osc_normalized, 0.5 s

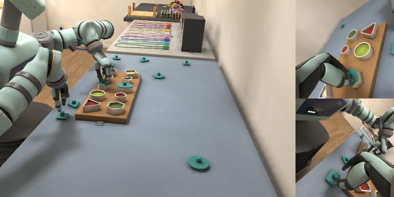R 366 -148 49, 0 0 -100, -2 100 0, 17, tips 13 19 105, 13 60 105, 5 37 62. L 454 65 64, 0 0 -100, -87 50 0, 3, tips 14 -29 105, 13 -51 105, 5 -37 56. Base. Camera 702 -926 463, -6 90 -42, 99 9 5

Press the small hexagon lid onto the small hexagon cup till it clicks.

[-0.001, 0.019, -0.107, 0.000, 0.000, 0.000, 0.70, -0.002, 0.022, 0.001, 0.002, -0.024, -0.001, 0.000, 0.000, 0.000, -0.004, -0.002, 0.008, 0.000, 0.000, 0.000, 1.00, 0.004, 0.026, 0.011, -0.003, -0.021, 0.007, 0.000, 0.000, 0.000, 0.000, 0.000, 0.000]
